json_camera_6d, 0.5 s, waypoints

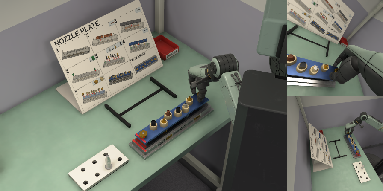R 198 -5 1640, 2 71 70, -36 -65 67, 12, tips 19 35 149, 20 80 150, 8 52 89, -13 48 79. Base. Camera 1235, -2 -71 -70
{"arm": {"position": [0.198, -0.005, 1.640], "rotation": [-0.934, 0.262, -0.241, -0.356, -0.649, 0.673], "gripper": 0.012, "thumb": [0.019, 0.035, 0.149], "index": [0.020, 0.080, 0.150], "middle": [0.008, 0.052, 0.089], "ring": [-0.013, 0.048, 0.079]}, "base": [0.000, 0.000, 0.000]}

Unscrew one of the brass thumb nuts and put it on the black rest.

{"arm": {"position": [0.213, -0.010, 1.645], "rotation": [-0.935, 0.258, -0.244, -0.355, -0.649, 0.673], "gripper": 0.011, "thumb": [0.020, 0.034, 0.149], "index": [0.021, 0.078, 0.150], "middle": [0.008, 0.052, 0.089], "ring": [-0.013, 0.048, 0.079]}, "base": [0.000, 0.000, 0.000]}
